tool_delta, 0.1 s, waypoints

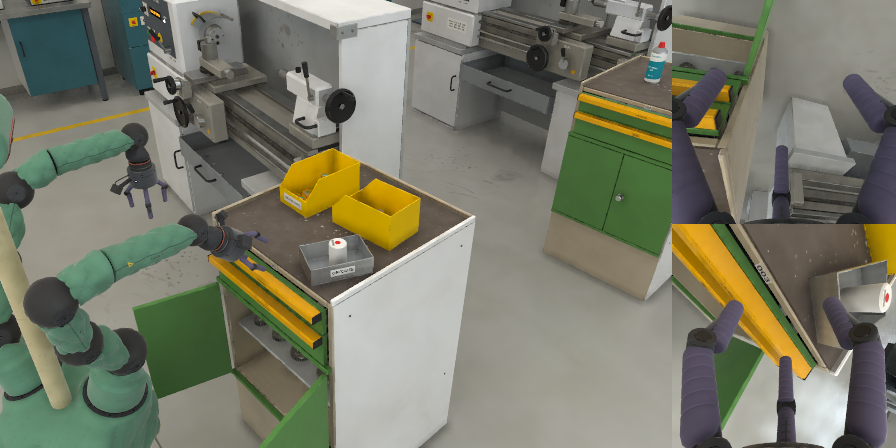R -220 950 1284, 51 69 51, 48 -73 49, 76. L -583 967 1551, 0 100 0, -98 0 19, 102. Camera 1707, -1 55 83, 100 1 0

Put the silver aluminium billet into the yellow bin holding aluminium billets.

R543396521529520479503 L500500500500500500500
